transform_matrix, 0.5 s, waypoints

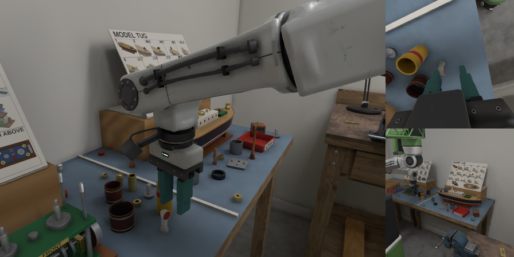R 607 224 80, 0 0 -100, -92 40 0, 37. Base. Camera 449 621 376, 29 -90 -32, -95 -31 3
matrix: -0.397 -0.918 0.003 0.607 -0.918 0.397 0.002 0.224 -0.003 -0.002 -1.000 0.080; gripper: 0.037
base: 0.000 0.000 0.000

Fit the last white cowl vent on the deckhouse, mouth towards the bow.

matrix: -0.398 -0.917 0.004 0.607 -0.917 0.398 0.001 0.223 -0.003 -0.003 -1.000 0.080
base: 0.021 -0.004 0.000
